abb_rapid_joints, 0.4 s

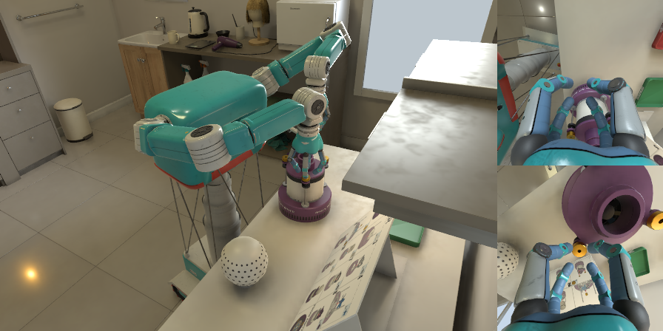R joints 104 31 -69 81 -77 98 -135, 469 -32 196, -1 1 -100, 88 47 0, 34, tips 0 -24 123, 23 0 123, 0 24 123, -24 0 123. L joints 118 73 -87 127 -61 83 133, 342 202 204, 1 -1 -100, 54 84 0, 32, tips 0 23 123, 23 0 123, 0 -23 123, -22 0 123. Torso joints 346. Base. Camera 945 -754 783, -59 59 -55, 74 67 -6
T_ROB_R: MoveAbsJ [104.1,31.2,-68.6,80.8,-77.3,98.3,-134.8], vmax, fine, tool0;
T_ROB_R: g_MoveTo 34.0;
T_ROB_R: Set_thumb [0.0,-23.8,122.8];
T_ROB_R: Set_index [23.5,0.0,123.3];
T_ROB_R: Set_middle [0.0,23.6,123.1];
T_ROB_R: Set_ring [-23.8,0.0,123.1];
T_ROB_L: MoveAbsJ [117.7,72.6,-86.9,127.1,-61.2,82.5,132.6], vmax, fine, tool0;
T_ROB_L: g_MoveTo 32.0;
T_ROB_L: Set_thumb [0.0,22.7,122.8];
T_ROB_L: Set_index [22.6,0.0,122.9];
T_ROB_L: Set_middle [0.0,-22.7,122.8];
T_ROB_L: Set_ring [-22.4,0.0,123.3];
Set_torso [346.0];
Set_base [0.0,0.0,0.0];

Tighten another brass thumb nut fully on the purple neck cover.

T_ROB_R: MoveAbsJ [101.6,30.9,-67.8,82.2,-79.3,97.8,-154.1], vmax, fine, tool0;
T_ROB_R: Set_index [22.7,0.0,123.3];
T_ROB_R: Set_middle [0.0,22.8,123.0];
T_ROB_R: Set_ring [-23.6,0.0,123.1];
T_ROB_L: g_MoveTo 31.6;
T_ROB_L: Set_thumb [0.0,22.8,122.8];
T_ROB_L: Set_index [22.3,0.0,122.9];
T_ROB_L: Set_middle [0.0,-22.4,122.8];
T_ROB_L: Set_ring [-22.2,0.0,123.1];
